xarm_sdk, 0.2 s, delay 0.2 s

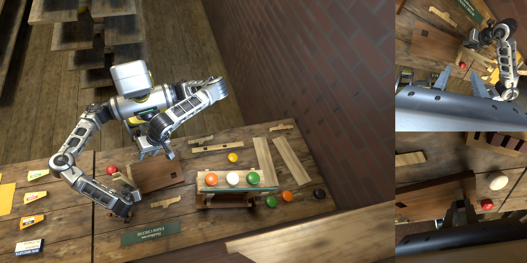R 436 -184 115, -43 1 -90, -3 -100 0, 19. L 377 -40 372, 6 -43 -90, 13 -89 43, 46. Base. Camera 673 37 1119, -40 18 -90, 35 94 4
right.set_servo_cartesian([435.8, -184.2, 115.5, -180.0, 25.4, -1.6])
right.set_gripper_position(147)
left.set_servo_cartesian([377.3, -39.6, 372.0, 154.2, 0.2, 8.3])
left.set_gripper_position(356)
base.move(0.0, 0.0, 0.0)

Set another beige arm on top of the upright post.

right.set_servo_cartesian([436.4, -184.3, 119.4, -179.9, 25.4, -1.6])
right.set_gripper_position(240)
left.set_servo_cartesian([378.9, -39.3, 369.0, 154.2, 0.2, 8.3])
